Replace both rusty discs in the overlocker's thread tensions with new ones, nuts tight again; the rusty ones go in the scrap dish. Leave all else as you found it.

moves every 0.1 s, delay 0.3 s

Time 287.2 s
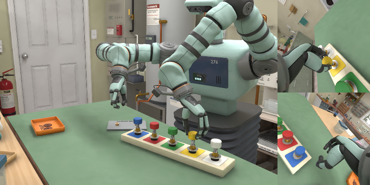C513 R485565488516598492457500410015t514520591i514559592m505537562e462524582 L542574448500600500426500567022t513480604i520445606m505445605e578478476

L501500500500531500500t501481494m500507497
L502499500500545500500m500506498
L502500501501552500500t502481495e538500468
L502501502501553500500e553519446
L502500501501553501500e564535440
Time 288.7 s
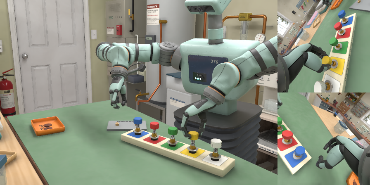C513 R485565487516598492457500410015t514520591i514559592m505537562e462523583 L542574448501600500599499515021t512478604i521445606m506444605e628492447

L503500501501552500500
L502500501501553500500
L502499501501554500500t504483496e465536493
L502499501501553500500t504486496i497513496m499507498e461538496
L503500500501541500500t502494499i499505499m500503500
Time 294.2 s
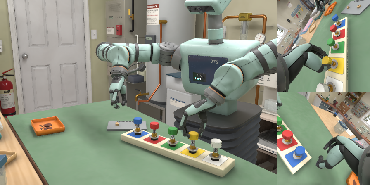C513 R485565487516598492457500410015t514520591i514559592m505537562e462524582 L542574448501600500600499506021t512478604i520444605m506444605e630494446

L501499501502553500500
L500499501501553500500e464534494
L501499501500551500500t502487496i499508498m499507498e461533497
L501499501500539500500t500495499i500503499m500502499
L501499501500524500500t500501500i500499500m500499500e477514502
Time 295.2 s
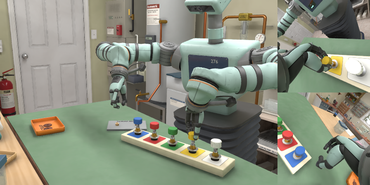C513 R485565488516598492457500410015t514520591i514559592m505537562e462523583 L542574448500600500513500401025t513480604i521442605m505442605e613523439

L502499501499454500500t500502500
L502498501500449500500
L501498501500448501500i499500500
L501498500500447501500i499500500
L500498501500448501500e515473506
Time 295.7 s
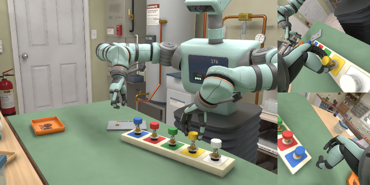C513 R485565487516598492457500410015t514520591i514559592m505537562e462523583 L542574448501600499564499423032t513484604i521438605m506438605e624522438

L500498502500450500500
L500498503500452500500
L500499501500451501500
L500498500499449501500
L500498500499448500500
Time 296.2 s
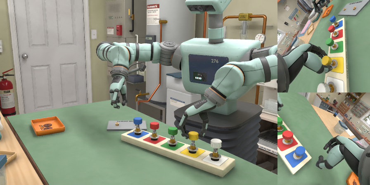C513 R485565487516598492457500410015t514520591i514559592m505537562e462523583 L543574448502600500600498509033t513484604i520438605m506438605e636510441

L499497501499447500500
L500498501499447500500
Re500501498 L500498501499448499500e447480512
L501498501499454499500
L501497500499462499500
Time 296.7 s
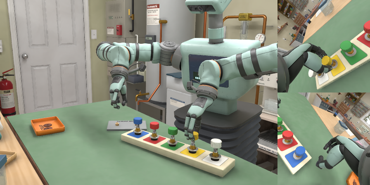C513 R485565487516598492457500410015t514520591i514559592m505537562e462523582 L542574448500600501548499587033t513484604i520438605m506438605e623506441

L501499502500466498500e462474523
L501501503500464498500e445449551
L501498501499458499500e439445570
L500493499498458500500t500495500i500505500m500505500e451467562
L499494500499469501500e467490540
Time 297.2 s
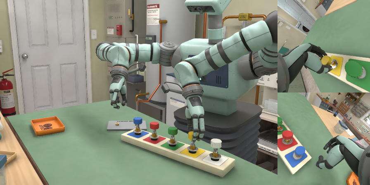C513 R485565487516598492457500410015t514520591i514559592m505537562e462523582 L543575449501600502473499596033t513484604i520438605m506438605e599495450

L500497499500482501500t500495500i500505500m500505500e480500521
L501499499500492500500t500496500i500501500
Lt499500500i500501500m500501500
Lt501493498i500503499m500503498
Lt502486496i499507498m500506497
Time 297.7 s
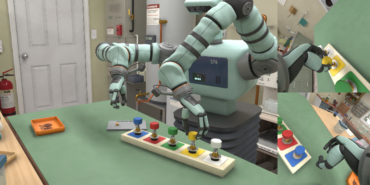C513 R485565488516598492457500410015t514520591i514559592m505537562e462523582 L542574448500600500426500567025t513480605i520442605m505443605e578478476

L501499500500504500500t502481494i499509497m499509496
L502499500500510500500
L502499500500522500500i499509498m500508498
L502498500501538500500
L502499500501548500500e530494478
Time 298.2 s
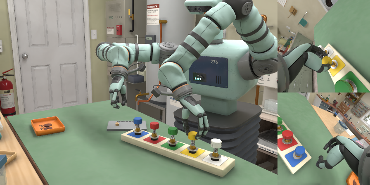C513 R485565488516598492457500410015t514520591i514559592m505537562e462523582 L542574448500600500428500570021t513478604i520444605m505444604e577478476

L502500500501552500500e544508458
L501500501501553500500e559527441
L501499500501552501500e565538443
L501499500501552502500
L501499500500552501500
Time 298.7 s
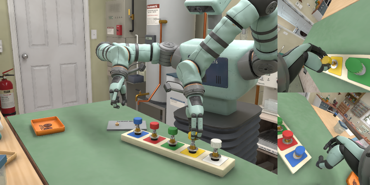C513 R485565488516598492457500410015t514520591i514559592m505537562e462523582 L542574448501600500500500600021t513477604i520443605m506443605e591476466

L501499501500551500500
L501499501501549500500e534513493
L502500501501547500500
L502499501501541500500
L501499501501535500500e507512495
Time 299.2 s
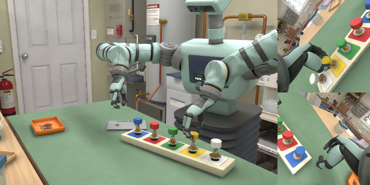C513 R485565487516598492457500410015t514520591i514559592m505537562e462523583 L542574448501600500583499555021t512477604i520443605m506444605e622491447

L500500501500535500500e510533487
L501500500500542500500e507545484
L501499501501550500500
L501499501501553500500
L501499502501554500500t503484495i498510497m499509496
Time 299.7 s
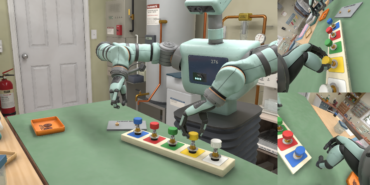C513 R485565488516598492457500410015t514520591i514559592m505537562e462523582 L542574448501600499599499483021t512477604i520443605m506444605e631498444

L501499502501553500500e464531495
L501499502500549500500t502489497i499507498m500506498e462530498
L501499502500537500500t500496499i500502500m501501500
L502499501499523500500t499500500i501499500m501499501e477514501
L502499501499510500500t500501500i500498500m500498500
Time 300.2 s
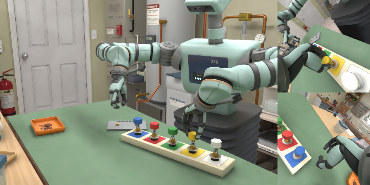C513 R485565487516598492457500410015t514520591i514559592m505537562e462523583 L542574448500600501540501409021t513477604i520443605m505444605e621517439

L502499501499499499500t500501500i500497500m500497500
L502499501499490499500t500501500i500497500m500497500
L501499501500481500500t500503500i500496500m500495500
L501498501500466500500t501503500m500497500
L501499501500454500500
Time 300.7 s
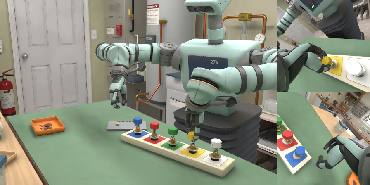C513 R485565487516598492457500410015t514520591i514559592m505537562e462523583 L542574448500600500516500401026t512480604i520441605m505441605e613524439

L501499501500449501500
L501498501499448501500
L501498500499448500500e524475506
L500498501500448500500
L500498503500450501500i500501500
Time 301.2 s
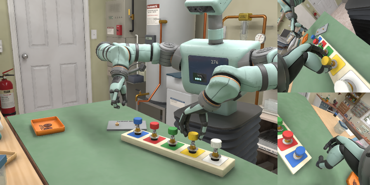C513 R485565487516598492457500410015t514520591i514559592m505537562e462523583 L542574448501600500573499431032t513483604i520437605m505438605e629521439

L501499503500452501500
L500498500500451501500
L499498499500449501500
L499498500499447500500
L500498501499447500500e453488502
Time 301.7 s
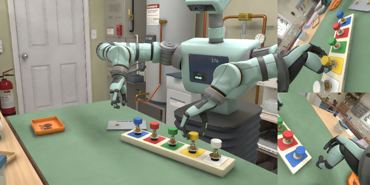C513 R485565488516598492457500410015t514520591i514559592m505537562e462523583 L543574448501600501596499529032t513483604i520438605m505438605e635510441

L500497501499448500500
L500497501499449499500
L501498501499455498500
L501498501499463499500
L501499502500468499500e461474524
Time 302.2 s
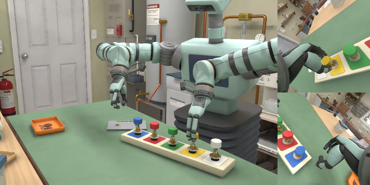C513 R485565487516598492457500410015t514520591i514559592m505537562e462523582 L542574448499600501529499596032t513483604i520438605m505438605e617504442

L502501503501464498500e447448550
L502498501500457498500e440444570
L499492499498459500500t500496500i500505500m500505500e449466564
L498494499498469501500e466489541
L500497499499482500500i500505500m500505500e480500521
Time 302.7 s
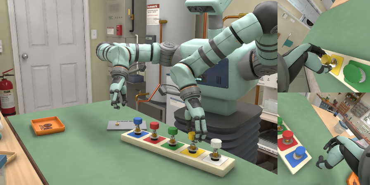C513 R485565487516598492457500410015t514520591i514559592m505537562e462524582 L543575448501600502458499591032t513483604i520438605m505438605e593488456

L501499499500492500500t500497501i499500500
Lt500501501i500501500m500501500
Lt501494499i500504499m500503499
Lt502488497i500507498m500505498
Lt502483495i499509498m500508497
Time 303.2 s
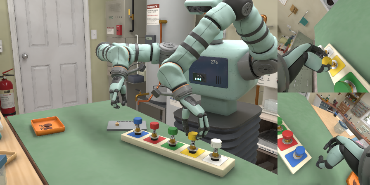C513 R485565487516598492457500410015t514520591i514559592m505537562e462524582 L542574448500600500425500566025t512480605i520442606m505442605e577479476

L502499501500501500500t501487496i499507498m500506498
L502499501500507500500t501488497i499508498m500507498
L502499500501515500500
L502499500501530500500
L502499500500544500500
